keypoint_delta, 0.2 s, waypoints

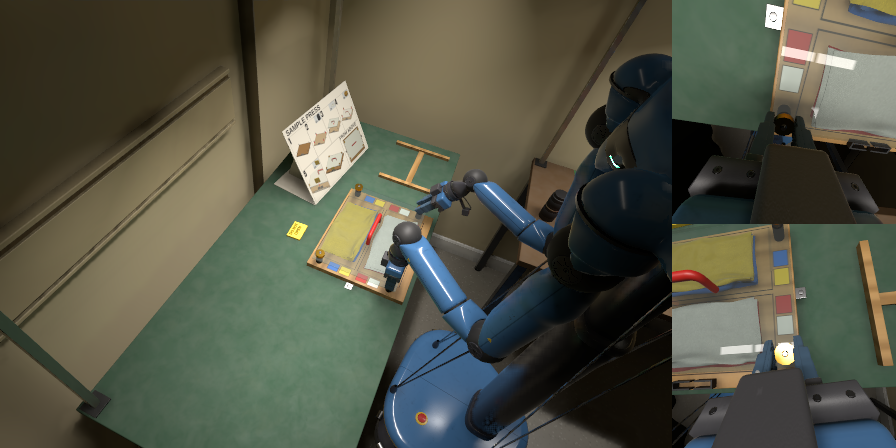R 397 1016 983, -56 80 19, 31 0 95, 27. L 265 1024 666, 2 100 -1, 40 0 91, 27. Base. Camera 1069, 7 75 65, 100 -9 0

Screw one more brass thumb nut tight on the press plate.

R500501500508498527491498475 L500500501513501479486501518 B499501500
